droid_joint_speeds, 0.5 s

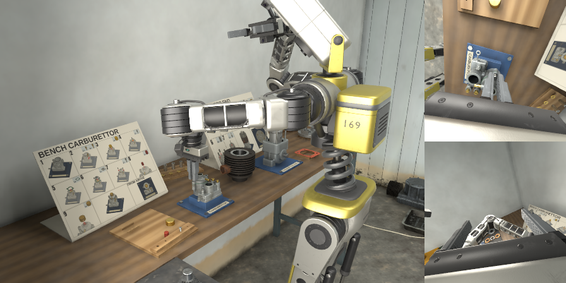R joints 82 10 -30 127 -112 72 44, 294 82 1421, 27 96 -7, 95 -27 -15, 110. L joints 87 45 -104 104 -96 75 147, 430 189 935, 0 0 -100, 100 -5 0, 8. Torso joints 481. Base. Camera -371 1106 1482, 58 -75 -33, -79 -61 -2

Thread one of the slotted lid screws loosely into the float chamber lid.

[0.00, 0.00, 0.00, 0.00, 0.00, 0.00, 0.00, 0.00, 0.00, 0.00, 0.00, 0.01, 0.00, 0.00, 0.00, 1.00, 0.000, 0.000, 0.000, 0.000]
